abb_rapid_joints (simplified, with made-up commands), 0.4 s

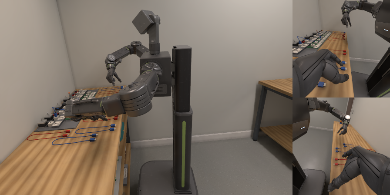R joints -55 118 54 126 143 -51 -25, 332 -120 198, -46 15 -88, 30 96 0, 60, tips 13 -11 103, 13 88 104, 5 36 63, -8 33 56, -18 32 50. L joints 108 89 -122 112 142 -73 -36, 313 280 131, -60 -35 -72, -50 86 0, 17, tips 13 -19 104, 13 -60 105, 5 -37 63, -8 -34 55, -18 -33 50. Torso joints 686. Base. Camera 24 1045 526, 8 -93 -36, -100 -7 -6
T_ROB_R: MoveAbsJ [-55.3,118.4,54.0,125.8,142.7,-50.9,-24.9], v10, fine, tool0;
T_ROB_R: g_MoveTo 60.0;
T_ROB_R: Set_thumb [12.7,-10.6,103.2];
T_ROB_R: Set_index [13.3,87.7,104.3];
T_ROB_R: Set_middle [4.8,36.4,62.8];
T_ROB_R: Set_ring [-8.4,33.5,55.9];
T_ROB_R: Set_little [-17.8,32.5,50.0];
T_ROB_L: MoveAbsJ [108.2,88.7,-122.5,112.0,141.8,-73.1,-36.4], v10, fine, tool0;
T_ROB_L: g_MoveTo 16.9;
T_ROB_L: Set_thumb [12.6,-19.0,104.3];
T_ROB_L: Set_index [13.1,-60.2,105.5];
T_ROB_L: Set_middle [5.2,-36.8,62.5];
T_ROB_L: Set_ring [-8.1,-33.8,55.3];
T_ROB_L: Set_little [-18.3,-33.0,49.8];
Set_torso [685.8];
Set_base [0.0,0.0,0.0];

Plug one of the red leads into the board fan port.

T_ROB_R: MoveAbsJ [-55.4,118.1,54.0,125.8,142.7,-51.2,-25.2], v20, fine, tool0;
T_ROB_R: g_MoveTo 60.1;
T_ROB_R: Set_thumb [12.5,-10.3,103.3];
T_ROB_R: Set_index [13.8,89.0,104.3];
T_ROB_R: Set_middle [4.7,36.4,62.7];
T_ROB_R: Set_ring [-8.5,34.3,55.5];
T_ROB_R: Set_little [-17.2,32.5,50.3];
T_ROB_L: MoveAbsJ [108.2,88.5,-122.5,112.2,141.7,-72.9,-36.2], v30, fine, tool0;
T_ROB_L: g_MoveTo 16.8;
T_ROB_L: Set_thumb [12.7,-19.0,104.3];
T_ROB_L: Set_index [13.1,-59.3,105.5];
T_ROB_L: Set_middle [5.2,-37.0,62.6];
T_ROB_L: Set_ring [-8.2,-34.0,55.3];
T_ROB_L: Set_little [-18.2,-33.0,49.8];
Set_base [0.0,-5.0,-0.9];
